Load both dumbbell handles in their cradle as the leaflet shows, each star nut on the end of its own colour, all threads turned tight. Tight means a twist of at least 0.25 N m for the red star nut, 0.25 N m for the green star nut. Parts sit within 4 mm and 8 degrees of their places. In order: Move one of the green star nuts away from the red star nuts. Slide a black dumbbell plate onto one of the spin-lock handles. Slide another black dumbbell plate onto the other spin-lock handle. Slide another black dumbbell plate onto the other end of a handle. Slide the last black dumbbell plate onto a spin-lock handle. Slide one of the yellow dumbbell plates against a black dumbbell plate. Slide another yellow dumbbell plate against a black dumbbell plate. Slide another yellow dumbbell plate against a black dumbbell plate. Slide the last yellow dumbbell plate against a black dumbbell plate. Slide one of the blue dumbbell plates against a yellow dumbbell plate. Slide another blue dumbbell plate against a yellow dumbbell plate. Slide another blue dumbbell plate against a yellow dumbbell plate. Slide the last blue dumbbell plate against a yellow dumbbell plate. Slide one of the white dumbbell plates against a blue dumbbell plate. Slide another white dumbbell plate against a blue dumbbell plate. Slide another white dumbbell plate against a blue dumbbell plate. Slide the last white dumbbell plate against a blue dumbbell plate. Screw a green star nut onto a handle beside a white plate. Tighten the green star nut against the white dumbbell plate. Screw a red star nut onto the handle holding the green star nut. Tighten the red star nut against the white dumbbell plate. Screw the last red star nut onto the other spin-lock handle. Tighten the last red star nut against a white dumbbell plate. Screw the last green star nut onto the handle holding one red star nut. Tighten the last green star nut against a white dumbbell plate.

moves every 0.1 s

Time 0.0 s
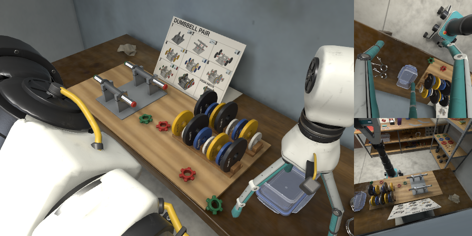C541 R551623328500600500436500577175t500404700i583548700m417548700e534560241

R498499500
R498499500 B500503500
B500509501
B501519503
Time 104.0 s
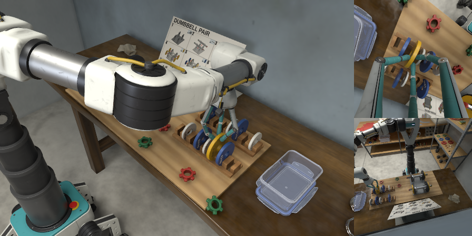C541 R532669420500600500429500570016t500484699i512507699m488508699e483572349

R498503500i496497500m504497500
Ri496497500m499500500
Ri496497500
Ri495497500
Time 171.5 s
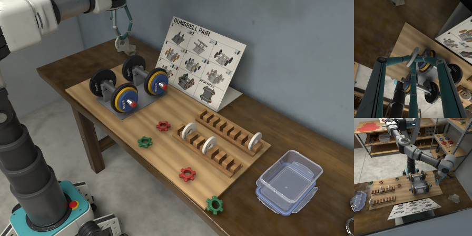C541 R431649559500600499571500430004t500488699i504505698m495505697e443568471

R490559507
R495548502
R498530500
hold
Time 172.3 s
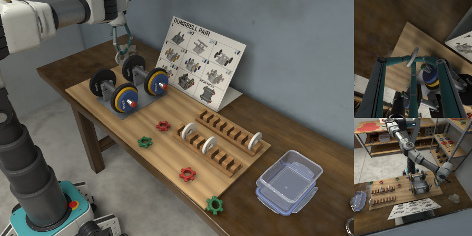C541 R428667561500600500571500430004t500488699i504505698m495505697e436579473

R499498498
R502499492501501501500
R505500484
R509501476502501502500
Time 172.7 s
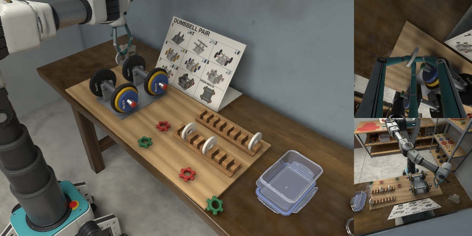C541 R429668560500600501571501430004t500488699i504505698m495505697e440579471

R510501472502500502500
R511500474502500502500
R510499479
R509498484
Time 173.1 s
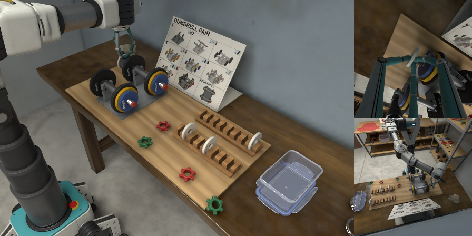C541 R433668552498600503571504430004t500488699i504505698m495505697e452579464

R508498488500500501500
R508498489
R509499489t500511496i492493496m508494496
R507499491t500504499i497497499m503498499
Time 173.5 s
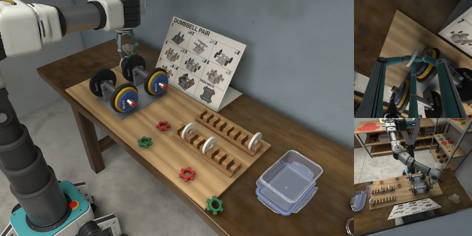C541 R436668549497600503571504430004t500488699i504505698m495505697e456579460

R505497493t500499500i501500500m499500500
R502490496t500499500i501501500m499501500
R501482497t500502499i500501500m500501500
R501475498499500499500t500502499i500502500m500502500
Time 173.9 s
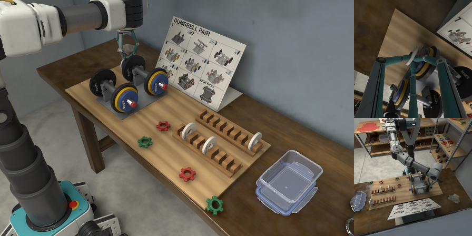C541 R437666547497600503571504430008t500485700i506505698m494505698e458578459

R500472499498500498500t500498499i503503500m497503500
R500475498497500497500t500490500i512506501m489506501
R502480496t500485500i517508501m484508501
R504488493498501498500t500483500i519509501m482509501
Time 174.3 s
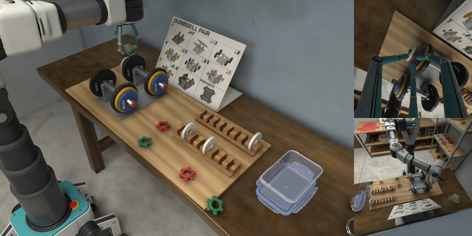C541 R438659546499600501571501429030t500476699i517511699m483511698e458573459

R507493490t500484501i517509501m483509501
R509497489t500484501i516508501m483508501
R510498489t500484500i516508500m484508500
R509500489t500486500i514508500m486508500
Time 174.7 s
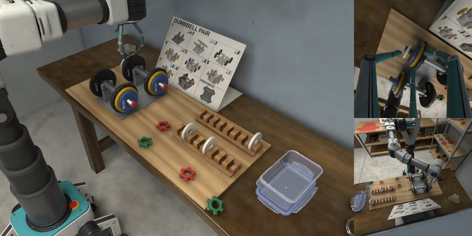C541 R441657543500600500570500429078t500453700i539522700m461522700e461572457

R508503490m491505500
R506512492
R503521494
R502527497
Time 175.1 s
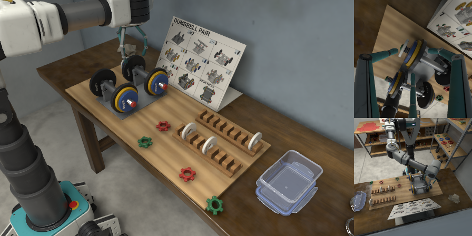C541 R443660541500600500570500429096t500445700i547528700m453527700e463573455

R501529497
R504523494
R508515490
R512506486
